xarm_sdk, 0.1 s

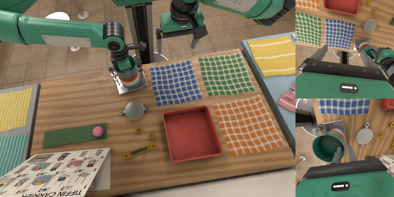R 447 -111 216, 0 1 -100, 98 19 0, 22. L 492 95 379, 0 0 -100, 0 -100 0, 110. Base. Camera 816 -29 763, -36 -1 -93, 14 99 -6
right.set_servo_cartesian([446.6, -110.9, 215.9, 180.0, -0.3, 100.9])
right.set_gripper_position(172)
left.set_servo_cartesian([492.2, 95.2, 378.5, -179.9, 0.1, 0.0])
left.set_gripper_position(850)
base.move(0.0, 0.0, 0.0)

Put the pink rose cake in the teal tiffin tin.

right.set_servo_cartesian([476.0, -110.5, 243.2, 180.1, -0.4, 100.8])
left.set_servo_cartesian([492.0, 95.3, 378.6, -179.9, 0.1, 0.0])
base.move(0.2, -0.2, 0.0)
